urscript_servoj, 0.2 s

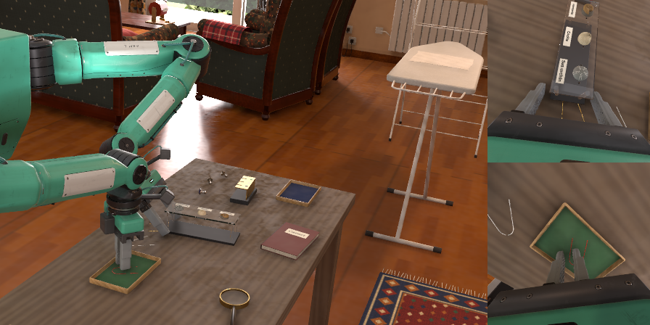R joints 87 17 -101 100 -95 79 28, 518 15 19, 0 0 -100, 83 -56 0, 15. L joints 97 46 -126 135 -149 80 -63, 500 228 17, 62 15 -77, 23 -97 0, 81. Torso joints 562. Camera 1233 -990 742, -38 85 -37, 89 44 8
servoj([1.5262, 0.2891, -1.7581, 1.7488, -1.6532, 1.3801, 0.4918]) # right
rq_move(220) # right
servoj([1.6856, 0.8112, -2.2039, 2.3516, -2.6002, 1.3901, -1.1016]) # left
rq_move(68) # left
set_torso([0.562])

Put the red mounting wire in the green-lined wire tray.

servoj([1.5474, 0.2958, -1.7409, 1.7612, -1.6313, 1.3993, 0.4929]) # right
servoj([1.6908, 0.8143, -2.2019, 2.3603, -2.5952, 1.3950, -1.1025]) # left
rq_move(69) # left
